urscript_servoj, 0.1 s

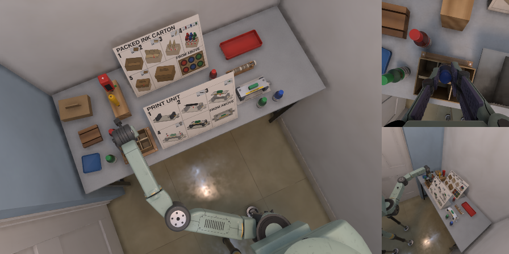R joints -62 100 83 58 87 88 -7, 829 359 113, 22 4 -98, 18 -98 0, 23. Torso joints 620. Base. Camera 504 200 1295, 20 -10 -97, -43 -90 0
servoj([-1.0747, 1.7384, 1.4514, 1.0062, 1.5240, 1.5399, -0.1233])
rq_move(206)
set_torso([0.620])
set_base([0.000, 0.000, 0.0000])

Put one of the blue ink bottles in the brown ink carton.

servoj([-1.0843, 1.7223, 1.4594, 1.0263, 1.5311, 1.5233, -0.1319])
rq_move(255)
